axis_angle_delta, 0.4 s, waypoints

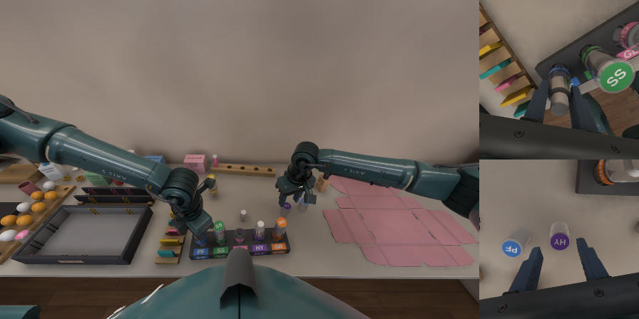R 440 -174 925, 1 0 -100, -32 95 0, 48. L 322 121 943, 0 1 -100, -66 -75 -1, 28. Base. Head 0 41. Camera 113 0 1407, 75 0 -66, 0 -100 0

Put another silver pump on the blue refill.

right position: 0.0 0.0 0.0
left position: 0.1 0.0 -0.6; gripper: 2.2
base: 0.0 0.0 0.0
